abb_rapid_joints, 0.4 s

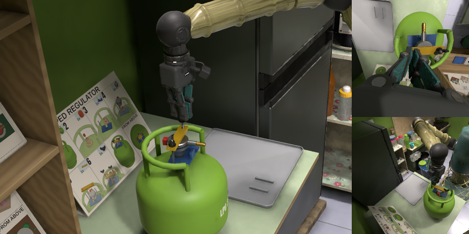R joints 133 21 64 86 130 88 -113, 749 -10 378, 0 -1 -100, 22 97 -1, 4. Torso joints 492. Camera 131 1133 1167, 41 -74 -53, -89 -45 -7
MoveAbsJ [133.0,21.3,64.3,85.5,129.6,87.8,-113.0], vmax, fine, tool0;
g_MoveTo 4.2;
Set_torso [492.3];

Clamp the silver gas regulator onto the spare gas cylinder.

MoveAbsJ [132.9,21.3,64.2,85.6,129.5,87.7,-113.0], vmax, fine, tool0;
g_MoveTo 0.0;
